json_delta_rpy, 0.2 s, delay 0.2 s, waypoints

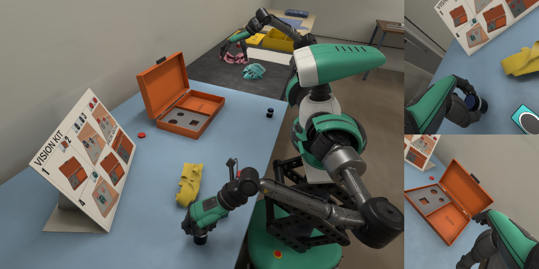R 446 -307 1131, 0 0 -100, 100 0 0, 96, tips 15 -12 123, 21 106 124, 4 106 125, -13 107 122, -28 104 102. L 472 516 901, 1 1 -100, -96 -28 -1, 35, tips 15 -21 124, 24 -70 125, 6 -71 125, -10 -40 63, -21 -39 57. Base. Camera 439 984 1555, 9 -82 -57, -99 -15 6

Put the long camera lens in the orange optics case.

{"right": {"position": {"x": 0.0, "y": -0.1, "z": 0.0}}, "left": {"position": {"x": 0.3, "y": -1.2, "z": 29.4}, "rotation": {"roll": -0.1, "pitch": 0.6, "yaw": -0.4}, "grip": 0.20, "thumb": {"thumb_x": 2.0, "thumb_y": -26.0, "thumb_z": -7.0}, "index": {"index_x": -2.0, "index_y": 14.0, "index_z": -3.0}, "middle": {"middle_x": -1.0, "middle_y": 13.0, "middle_z": -4.0}, "ring": {"ring_x": 0.1, "ring_y": 0.0, "ring_z": -4.8}, "little": {"little_x": 0.0, "little_y": -0.8, "little_z": -3.8}}}
